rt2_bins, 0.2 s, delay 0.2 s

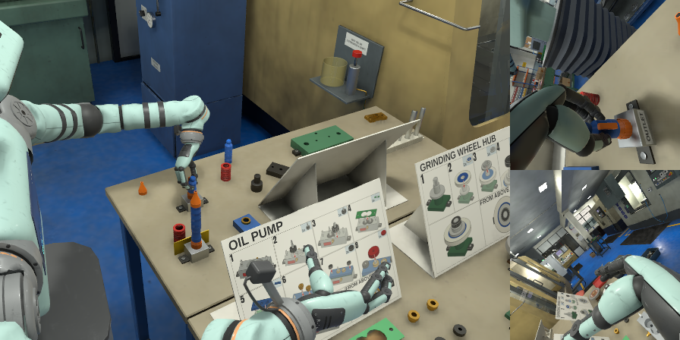R 452 -359 1327, 58 81 -7, 81 -59 -7, 81, tips 13 -10 103, 18 89 104, 3 90 105. L 445 341 939, 23 -26 -94, 74 68 0, 14, tips 12 -24 104, 19 -51 104, 4 -50 104. Base. Camera 148 -716 1788, 34 74 -59, 92 -38 6

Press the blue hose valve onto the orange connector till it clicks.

0 128 128 128 128 128 128 0 128 128 128 128 128 128 128 128 128 128 129 128 128 128 128 255 128 128 128 128 128 128 128 128 128 128 128 128
